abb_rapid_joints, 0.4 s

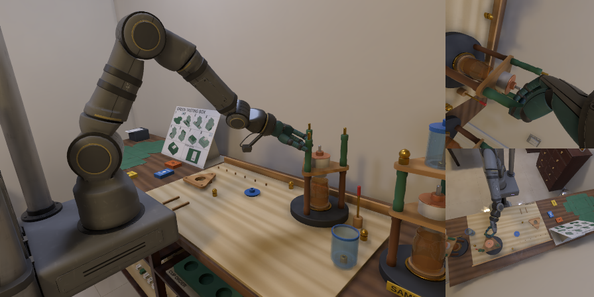R joints 24 22 14 116 -133 31 71, 556 -194 245, 22 -83 -51, 96 27 -2, 13, tips 12 26 104, 17 51 105, 3 52 105. Torso joints 568. Base. Camera -94 -618 492, 60 74 -30, 76 -65 -8
MoveAbsJ [24.2,22.1,13.8,115.8,-132.6,31.2,71.0], vmax, fine, tool0;
g_MoveTo 13.2;
Set_thumb [12.4,26.0,104.2];
Set_index [17.4,51.1,105.2];
Set_middle [2.9,52.4,105.1];
Set_torso [568.1];
Set_base [0.0,0.0,0.0];

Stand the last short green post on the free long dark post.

MoveAbsJ [23.8,21.4,13.8,116.1,-131.6,31.0,70.3], vmax, fine, tool0;
g_MoveTo 17.7;
Set_thumb [12.2,23.1,104.6];
Set_index [17.4,52.7,105.5];
Set_middle [2.9,55.2,105.4];
Set_base [0.0,0.1,0.0];
